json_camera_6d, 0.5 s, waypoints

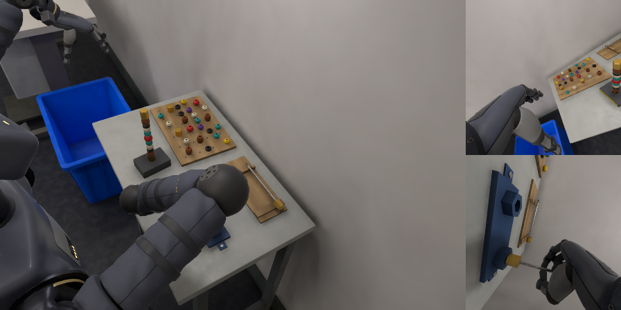R -36 159 922, 79 61 6, 49 -70 52, 0, tips 18 37 105, 19 53 107, 6 45 63, -10 43 55, -22 42 51. L -428 -294 1021, -6 67 74, -78 43 -45, 96, tips 15 12 123, 21 -106 124, 4 -106 125, -13 -107 122, -28 -104 102. Base. Camera 895, 6 -67 -74
{"right": {"position": [-0.036, 0.159, 0.922], "rotation": [-0.357, 0.384, 0.852, 0.493, -0.697, 0.521], "gripper": 0.000, "thumb": [0.018, 0.037, 0.105], "index": [0.019, 0.053, 0.107], "middle": [0.006, 0.045, 0.063], "ring": [-0.010, 0.043, 0.055], "little": [-0.022, 0.042, 0.051]}, "left": {"position": [-0.428, -0.294, 1.021], "rotation": [0.621, 0.604, -0.500, -0.782, 0.427, -0.454], "gripper": 0.096, "thumb": [0.015, 0.012, 0.123], "index": [0.021, -0.106, 0.124], "middle": [0.004, -0.106, 0.125], "ring": [-0.013, -0.107, 0.122], "little": [-0.028, -0.104, 0.102]}, "base": [0.000, 0.000, 0.000]}

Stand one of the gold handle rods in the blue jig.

{"right": {"position": [-0.036, 0.168, 0.932], "rotation": [-0.358, 0.384, 0.851, 0.494, -0.696, 0.521], "gripper": 0.000, "thumb": [0.018, 0.042, 0.103], "index": [0.020, 0.049, 0.105], "middle": [0.006, 0.045, 0.063], "ring": [-0.011, 0.043, 0.055], "little": [-0.021, 0.041, 0.051]}, "left": {"position": [-0.428, -0.294, 1.021], "rotation": [0.621, 0.604, -0.499, -0.782, 0.427, -0.454], "gripper": 0.096, "thumb": [0.015, 0.012, 0.123], "index": [0.021, -0.106, 0.124], "middle": [0.004, -0.106, 0.125], "ring": [-0.013, -0.107, 0.122], "little": [-0.028, -0.104, 0.102]}, "base": [0.000, 0.000, 0.000]}
